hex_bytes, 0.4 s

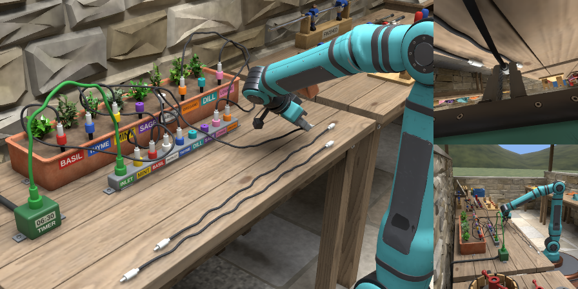R 261 676 1429, 63 69 36, -49 1 87, 12. Camera 1527, 0 46 89, 100 -1 0

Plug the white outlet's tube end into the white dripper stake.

4CA8094F6907A7394AFFF
